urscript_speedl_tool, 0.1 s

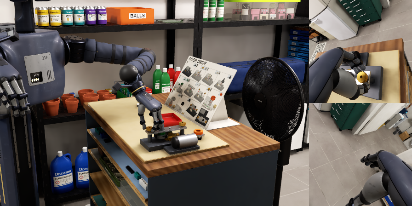R -374 285 909, 0 100 0, 82 0 -58, 96, tips 15 -12 123, 21 106 124, 4 106 125, -13 107 122, -28 104 102. L -18 495 1311, 0 100 1, -85 -1 53, 29, tips 15 -25 124, 24 -69 125, 6 -68 124, -10 -43 56, -22 -42 51. Base. Camera 590, 0 29 96, 100 0 0

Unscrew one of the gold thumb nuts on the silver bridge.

speedl(in_tool([0.000, 0.000, 0.000, 0.00, 0.00, 0.00]), a=5) # right
rq_move(0) # right
set_thumb([0.000, 0.000, 0.000]) # right
set_index([0.000, 0.000, 0.000]) # right
set_middle([0.000, 0.000, 0.000]) # right
set_ring([0.000, 0.000, 0.000]) # right
set_little([0.000, 0.000, 0.000]) # right
speedl(in_tool([0.002, 0.005, 0.004, 0.00, -0.01, 1.64]), a=5) # left
rq_move(172) # left
set_thumb([0.000, 0.000, 0.000]) # left
set_index([0.000, 0.000, 0.000]) # left
set_middle([0.000, 0.000, 0.000]) # left
set_ring([0.000, 0.002, 0.012]) # left
set_little([0.000, 0.006, 0.016]) # left
set_base([0.000, 0.000, 0.00])
